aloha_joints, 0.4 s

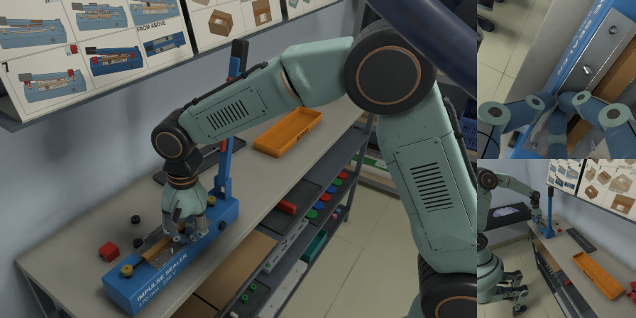R joints -15 13 101 -4 55 18, 442 115 921, 0 0 -100, 100 -2 0, 5, tips 0 -12 147, 9 5 147, -8 5 148. Torso joints 165. Base. Camera 51 494 1489, 47 -68 -57, -82 -58 1
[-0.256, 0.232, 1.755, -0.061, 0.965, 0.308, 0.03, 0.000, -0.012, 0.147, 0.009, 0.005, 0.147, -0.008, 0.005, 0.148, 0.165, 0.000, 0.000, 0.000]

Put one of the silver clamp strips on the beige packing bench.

[-0.256, 0.233, 1.756, -0.061, 0.963, 0.308, 0.34, 0.000, 0.026, 0.117, -0.031, -0.018, 0.102, 0.032, -0.019, 0.101, 0.165, 0.000, 0.000, 0.000]
